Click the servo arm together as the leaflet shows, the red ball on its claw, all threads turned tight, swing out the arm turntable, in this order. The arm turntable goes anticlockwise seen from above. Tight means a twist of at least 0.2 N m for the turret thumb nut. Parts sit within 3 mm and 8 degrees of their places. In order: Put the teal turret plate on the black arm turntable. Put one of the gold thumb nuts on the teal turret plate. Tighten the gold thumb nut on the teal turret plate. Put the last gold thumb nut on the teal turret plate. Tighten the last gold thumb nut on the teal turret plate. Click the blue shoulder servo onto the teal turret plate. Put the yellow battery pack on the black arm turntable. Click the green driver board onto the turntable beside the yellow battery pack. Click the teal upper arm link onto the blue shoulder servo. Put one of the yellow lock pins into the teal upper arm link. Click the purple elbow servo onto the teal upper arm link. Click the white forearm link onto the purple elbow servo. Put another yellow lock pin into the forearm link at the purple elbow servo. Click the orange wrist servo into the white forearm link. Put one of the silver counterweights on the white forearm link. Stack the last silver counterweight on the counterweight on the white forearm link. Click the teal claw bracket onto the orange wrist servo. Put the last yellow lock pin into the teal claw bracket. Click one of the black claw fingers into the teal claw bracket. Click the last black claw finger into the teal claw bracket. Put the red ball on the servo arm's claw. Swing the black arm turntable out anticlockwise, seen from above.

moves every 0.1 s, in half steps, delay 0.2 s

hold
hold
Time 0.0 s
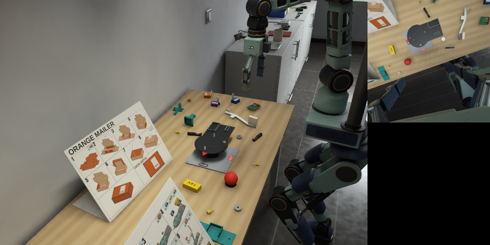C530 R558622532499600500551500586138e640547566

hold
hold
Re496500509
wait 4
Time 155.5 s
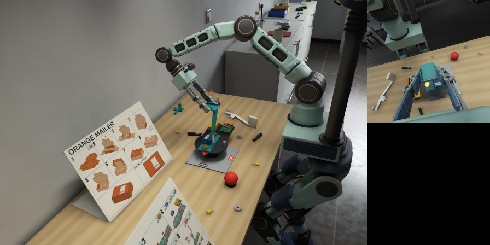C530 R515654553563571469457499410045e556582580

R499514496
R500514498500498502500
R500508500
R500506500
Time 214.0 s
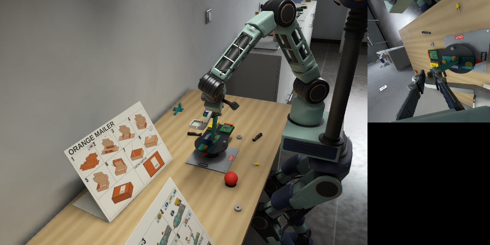C530 R527652540517569570472571436024e576558534

R489428510497510504500
R473446528493522511500
R454472551490540517500
R439492571487556522500
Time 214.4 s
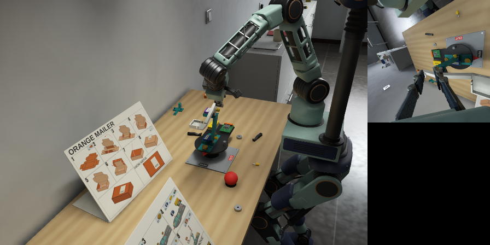C530 R527638537517571568469570435035e582555535

R433510584487564526500
R432520592490568528500
R439526599491566525500
R443530604491564525500
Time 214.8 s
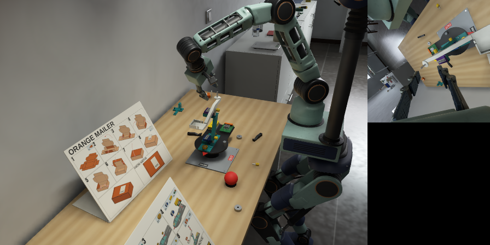C530 R515635551529580552435556448056e576558541

R452532609493560525500
R458532611495558525500
R463532614497558523500
R471532617497556521500
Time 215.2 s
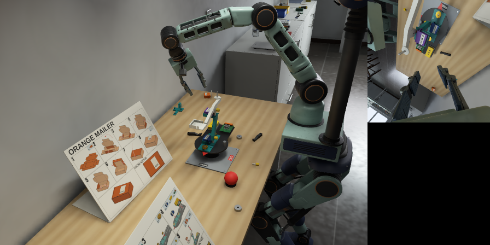C530 R503641574534589530410540484056e565564552

R480532620499554520500
R488528621499552520500
R496526620501550520500
R504524621501550520500
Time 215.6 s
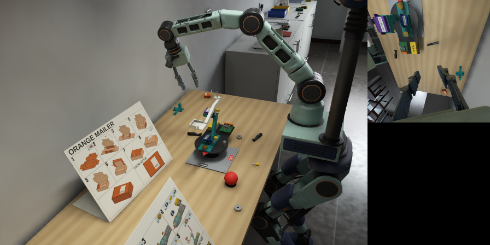C530 R496648599529595514406525525056e559572566

R508522620500550518500
R510522620500548516500
R516526621500546516500
R526528620500546516500
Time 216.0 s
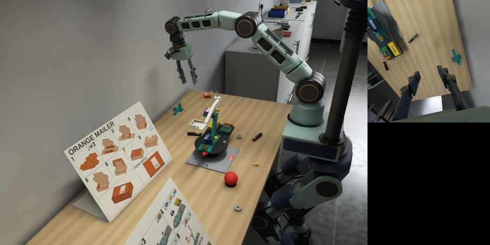C530 R496653626519598503420514559056e559579580

R536528614502546516500
R543528611504544516500
R549528608504542516500
R553528606502540516500
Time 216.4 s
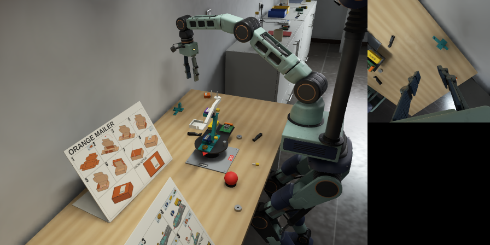C530 R502659652508600498445506583056e562587595

R555530606502540514500
R555532608502540514500
R552542602502538514500
R547552593500536512500
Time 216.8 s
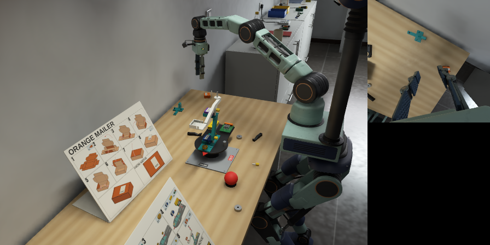C530 R513665676496600498474501597056e569592608

R533566564499524508500
R517576536501512506500
R504580514
R499578504502502500500
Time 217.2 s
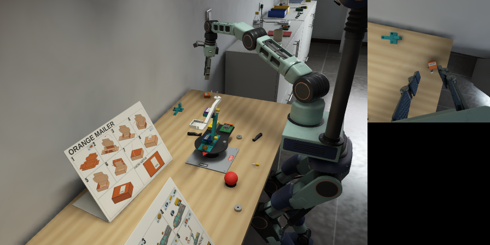C530 R523677695487599499499501600056e576605619

R496560501
R496534501e491510495
R498514498e491502495
R498504498
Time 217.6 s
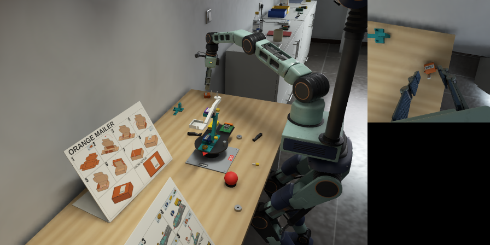C530 R523693697487599500501500600056e575610621

hold
hold
hold
R500516502
R499532504500500502500
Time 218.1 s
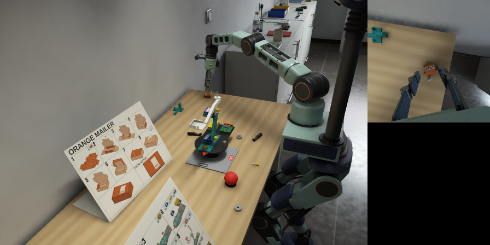C530 R523694697486599500501500600056e574611621

R497540504
R496536503
R496526503
R498518500
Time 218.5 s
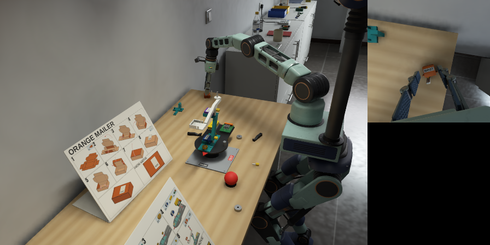C530 R523700697486599500501500600056e574614622

hold
R500502500
hold
hold
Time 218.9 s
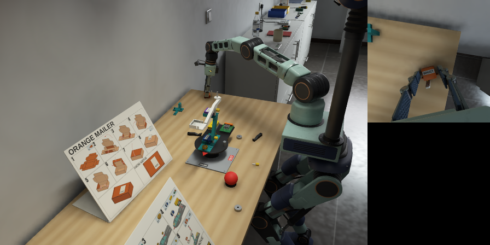C530 R522704697486599500501500600056e574617622

R500500500500500500460
R500500500500500500460
R500500500500500500460
R500500500500500500460
R500500500500500500490
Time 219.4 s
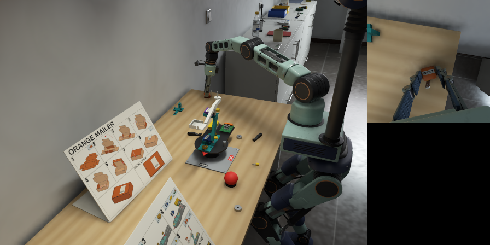C530 R522704698486599501501500600041e574617622

R500500500500500500490
R500500500500500500490
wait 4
R499478496
R498454488
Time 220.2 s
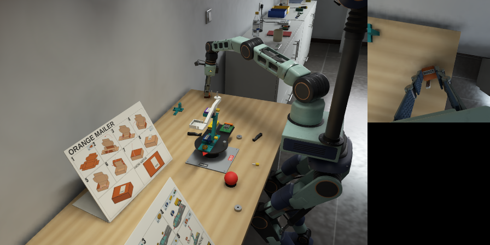C530 R522704698486599501501500600039e574617622

R495446464500502500500
R493458434500504498500
R490458409500506498500
R490454392498508500500
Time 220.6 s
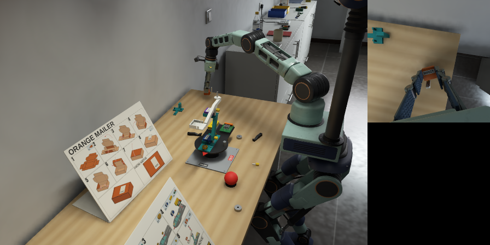C530 R522697694485599501502500600039e574607619

R489454386498508500500
R489456384498508498500
R487454385498508498500
R487456389498506498500
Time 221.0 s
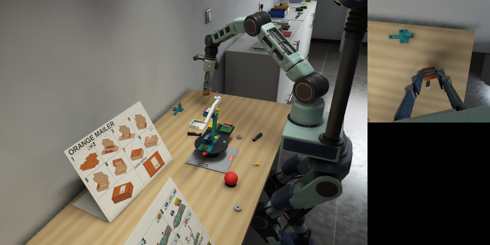C530 R519686669485599502508499600039e574583603

R487456387498506498500
R487456387498508498500
R489456386498508498500
R487456389498506498500
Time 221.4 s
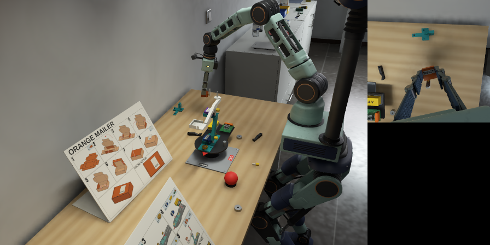C530 R516676644485599503514499599039e577567586

R487456389498506498500
R487454387498508498500
R487454385498508498500
R485456387498506500500
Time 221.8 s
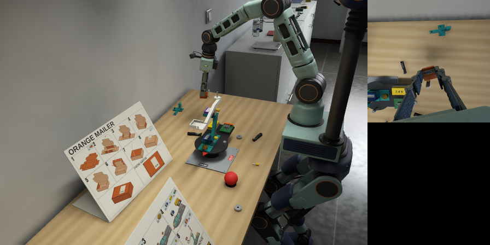C530 R513667619486599504519499598039e583557570

R485456387498506500500
R487456389498508498500
R487456389498508498500
R487456387498506500500
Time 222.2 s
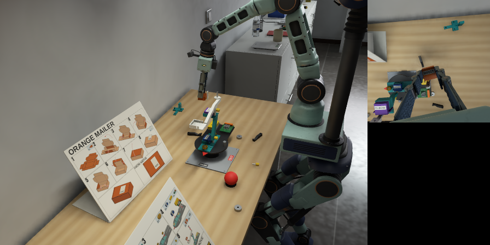C530 R510657594486599504525500597039e591551558

R487456387498506500500
R485456387498508500500
R485454387500508500500
R487456389500506500500
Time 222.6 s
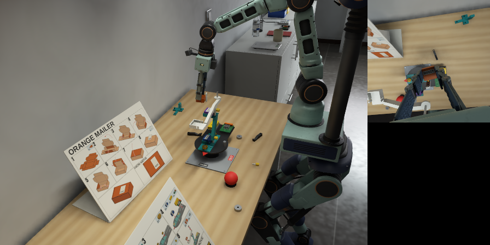C530 R508647569486599504530500595039e598549551

R487460387498508500500
R486466383498508500500
R487480385498506500500
R485498389500506500500
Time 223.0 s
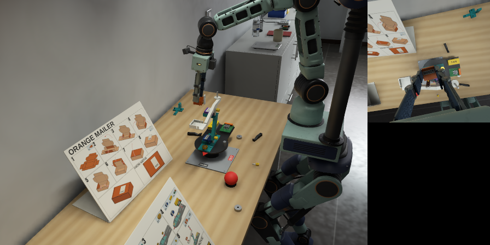C530 R505638544486599505536500593039e600548546

R488522411500506500500
R491536435498506500500
R495536464
R498528488498502500500
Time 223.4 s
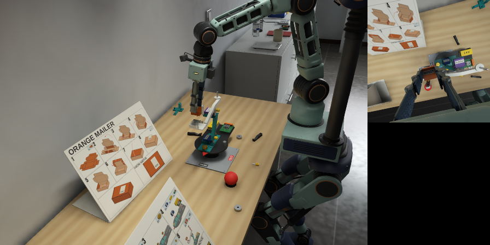C530 R502639522486599506541500591039e595550542

R502516500
hold
hold
hold
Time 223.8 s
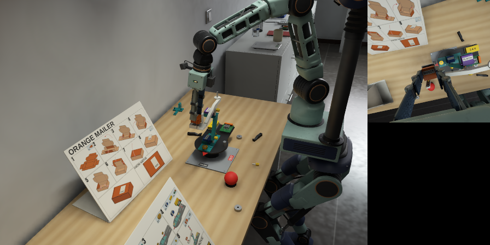C530 R502644519486599505542501591039e592551540

hold
R496504501502500502500
R494510503
R496510503
R500508502
R502506500
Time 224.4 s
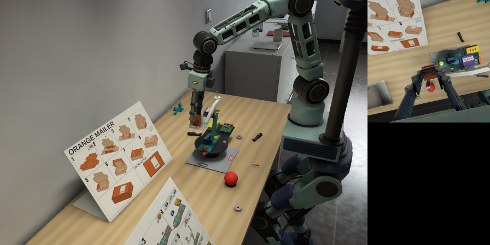C530 R501645519486599506542500591039e591551540

R500506500
R500506500
R500506500
hold
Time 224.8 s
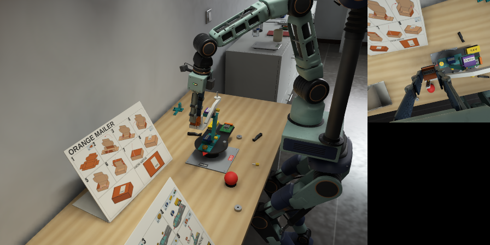C530 R501647519486599506542500591039e591551540

hold
R500500502
R500494502
R500494500
R500496498
R501500496
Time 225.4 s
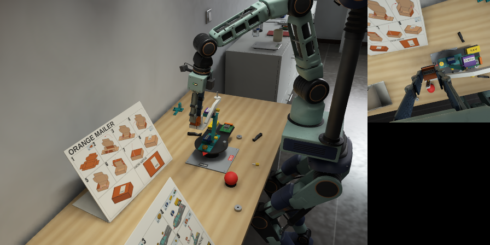C530 R502646520486599506542500591039e591551540

R502502498
R500504500
R500506500
R500506500
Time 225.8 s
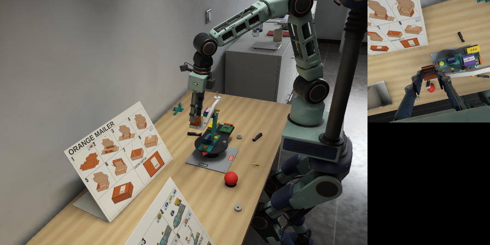C530 R502646519486599506542500591039e591551540

R500506500
hold
hold
hold
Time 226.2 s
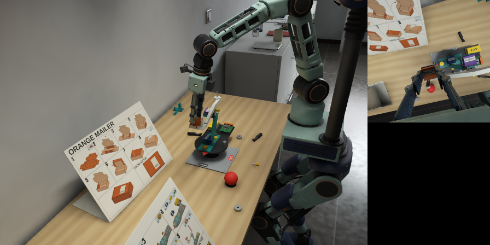C530 R502647519486599506542500591039e591551540

R500506500
R500514500
R500516500
R500514500
R500518500
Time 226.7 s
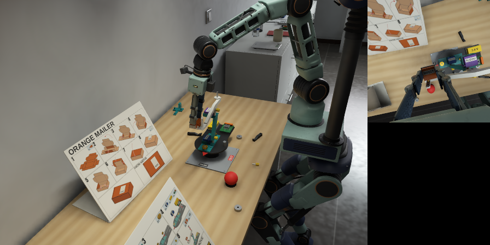C530 R502649519486599506542500591039e590551540

R500522500
R500522500500500500500
hold
R500512500
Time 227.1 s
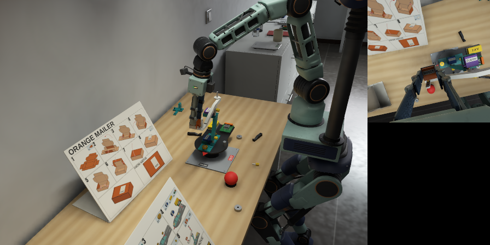C530 R502649519486599507542500591039e590551540

R500504500
R500504500
R500504500
hold
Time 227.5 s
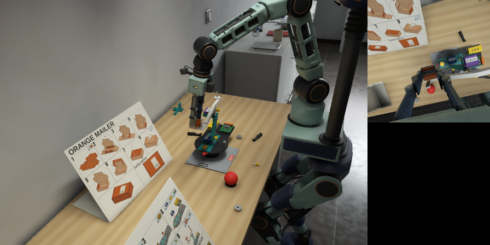C530 R502649519486599506542500591039e590551540

hold
R500498500
R500494500
R500492500
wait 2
R500498498504500497512
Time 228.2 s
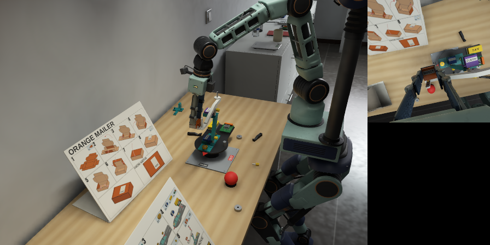C530 R502649519485599506542501591039e591551540

R500500498
hold
R502504500
R502504500500500500500
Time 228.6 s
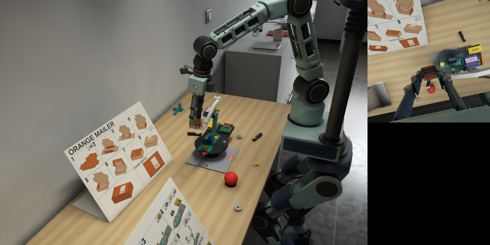C530 R501649519486599506542500591047e590551540

hold
R500500502
hold
hold
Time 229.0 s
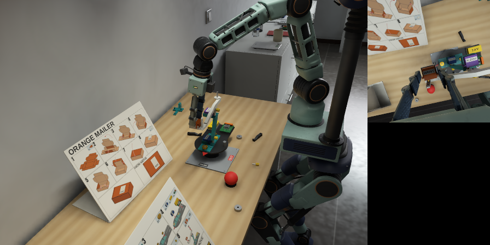C530 R502649519486599507542500591051e590551540

hold
R504476497
R510452499
R522444513
R535450534
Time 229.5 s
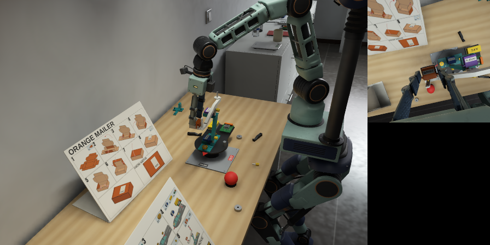C530 R502649519486599507542500591051e591551540

R552454560
R567460580500498498492
R577470591499492492500
R577480595498486488500
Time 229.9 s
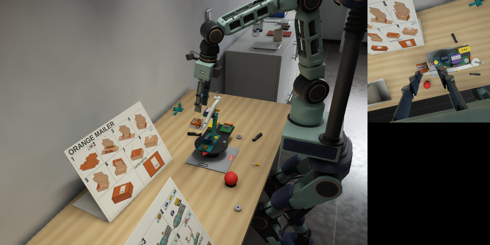C530 R509636526485599507542500591051e602548543

R580492596500480482500
R582502596499474478500
R579516594497470476500
R577532591495468476500
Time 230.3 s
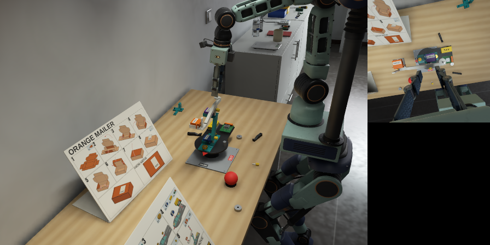C530 R526631547492600505532498595043e618546547

R567558580495472478500
R558584569496476482500
R541604551498484486500
R529616536499490492500
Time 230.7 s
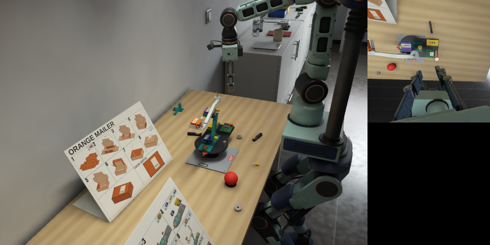C530 R543638566507600501510499599043e620546548

R519622524
R514624514
R510620511e420514505
R507618509e412520504
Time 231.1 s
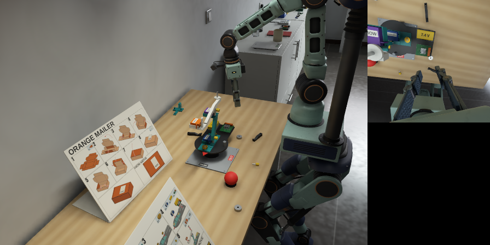C530 R550663575514599499501501600043e609547550

R507604507
R507584507
R504556503
R504534501
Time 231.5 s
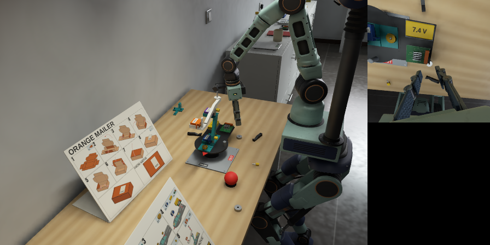C530 R552688577514599499502500600043e591551552

R502514500
R500504500
hold
hold
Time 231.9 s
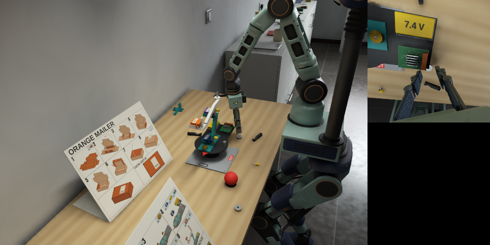C530 R553697577514599500502500600043e584554554

hold
R504518499
R506536499
R506542499
R504536499
